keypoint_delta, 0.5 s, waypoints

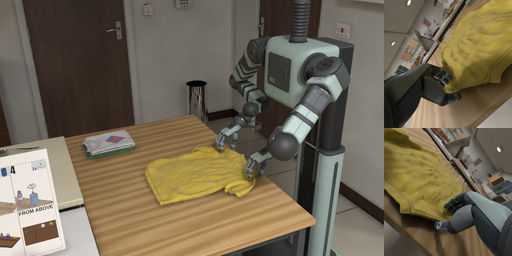R 131 800 1567, -17 98 -11, -89 -20 -42, 36, tips 13 15 104, 17 63 105, 3 63 105, -10 64 102. L 220 801 1346, -19 98 -9, 91 21 34, 36, tips 13 -15 104, 18 -64 105, 3 -63 105, -11 -63 103. Base. Camera 832, -1 41 91, 100 3 0

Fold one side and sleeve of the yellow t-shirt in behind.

R456471480529495488556509481t499503500i500495500m500495500r500495500 L472475482512497500532512523t500495500i500504500m500504500r500503500 B500500500
